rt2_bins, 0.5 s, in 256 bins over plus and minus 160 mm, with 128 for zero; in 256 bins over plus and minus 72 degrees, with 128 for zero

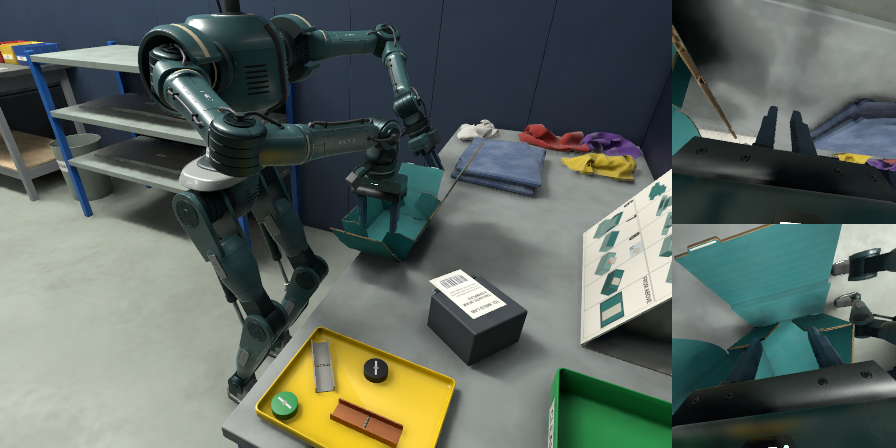R 464 -114 888, 2 -1 -100, -100 5 -2, 64. L 508 260 885, 54 0 -84, 3 100 2, 19. Base. Camera 730 -848 1341, -39 77 -50, 89 45 0

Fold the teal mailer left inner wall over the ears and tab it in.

0 128 128 128 128 128 128 105 126 83 155 128 127 129 198 128 128 128
